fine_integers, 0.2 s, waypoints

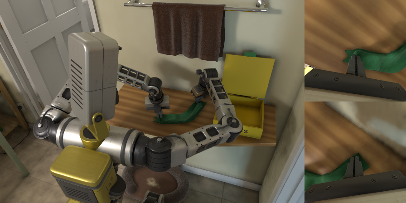R 573 -263 26, 25 26 -93, 73 -68 0, 2. L 403 -102 28, 17 0 -99, 27 -96 5, 3. Base. Camera -400 -402 816, 72 30 -63, 32 -94 -8
57297,-26275,2625,-27088,-11752,-5059,195,40278,-10242,2781,30727,4318,2651,263,0,0,0

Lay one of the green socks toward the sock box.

57403,-26380,3335,-26953,-12416,-4691,4194,40290,-10234,3382,30690,4322,2473,4263,-14,1,0
